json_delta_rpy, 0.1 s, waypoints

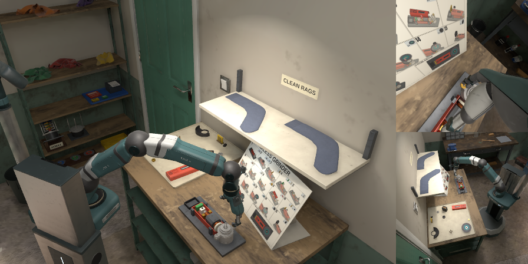R 243 -578 120, 31 49 -81, -40 -71 -58, 96, tips 15 -12 123, 21 105 124, 4 104 125. Base. Camera -699 -924 1139, 75 38 -54, 44 -90 -2

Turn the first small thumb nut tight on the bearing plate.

{"arm": {"position": {"x": 15.9, "y": -18.0, "z": -4.4}, "rotation": {"roll": 1.7, "pitch": 0.2, "yaw": -36.7}, "thumb": {"thumb_x": -0.1, "thumb_y": 0.1, "thumb_z": 0.4}, "index": {"index_x": -0.3, "index_y": 1.4, "index_z": -0.2}, "middle": {"middle_x": 2.0, "middle_y": 6.0, "middle_z": 1.0}}, "base": {"forward": 0.2, "left": 0.0, "turn_left": 0.1}}
